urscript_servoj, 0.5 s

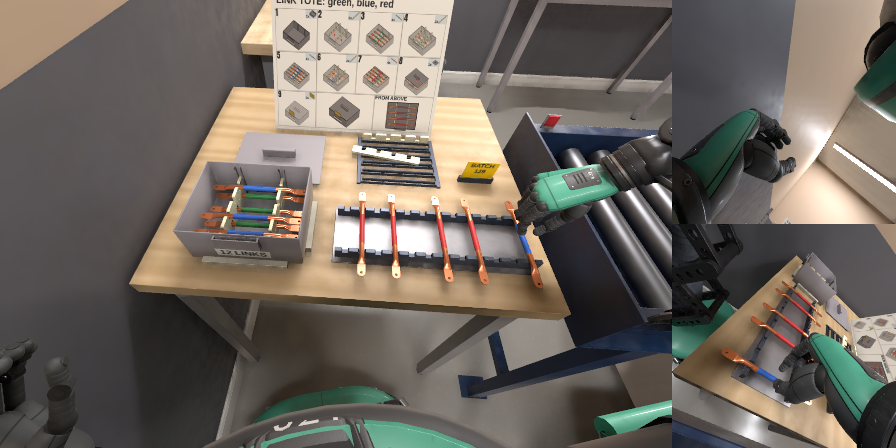R joints 78 96 -91 99 128 -66 -89, 352 -425 53, -1 0 -100, 23 97 0, 4, tips 15 33 124, 15 61 126, 6 44 74, -10 40 66, -21 39 60. L joints -56 17 -3 125 24 82 65, 205 245 193, 65 -45 61, -16 -87 -46, 21, tips 15 -29 124, 21 -64 126, 4 -65 125, -12 -65 122, -28 -67 110. Torso joints 279. Base. Head -10 49. Camera 114 -13 480, 58 -11 -81, -17 -99 1
servoj([1.3542, 1.6816, -1.5966, 1.7238, 2.2410, -1.1458, -1.5524]) # right
rq_move(244) # right
set_thumb([0.015, 0.033, 0.124]) # right
set_index([0.015, 0.061, 0.126]) # right
set_middle([0.006, 0.044, 0.074]) # right
set_ring([-0.010, 0.040, 0.066]) # right
set_little([-0.021, 0.039, 0.060]) # right
servoj([-0.9856, 0.2966, -0.0501, 2.1749, 0.4207, 1.4366, 1.1319]) # left
rq_move(200) # left
set_thumb([0.015, -0.029, 0.124]) # left
set_index([0.021, -0.064, 0.126]) # left
set_middle([0.004, -0.065, 0.125]) # left
set_ring([-0.012, -0.065, 0.122]) # left
set_little([-0.028, -0.067, 0.110]) # left
set_torso([0.279])
set_base([0.000, 0.000, 0.0000])
set_head([-0.1683, 0.8500])

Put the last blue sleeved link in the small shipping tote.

servoj([1.3221, 1.6511, -1.6248, 1.6957, 2.2445, -1.1031, -1.5936]) # right
rq_move(243) # right
set_middle([0.006, 0.043, 0.074]) # right
set_ring([-0.010, 0.040, 0.065]) # right
